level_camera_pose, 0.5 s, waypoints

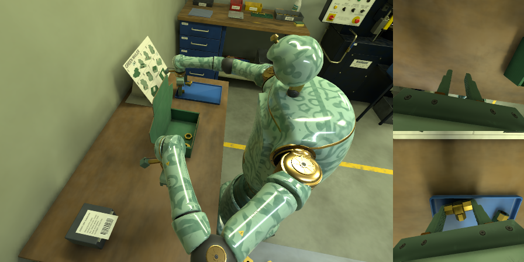R -54 788 1069, 2 100 1, -7 -1 100, 57. L -43 664 340, 0 100 0, 20 0 98, 30. Base. Camera 1609, 5 74 67, 100 -7 0
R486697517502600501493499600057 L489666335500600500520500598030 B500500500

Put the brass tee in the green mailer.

R491676507501600501506499600047
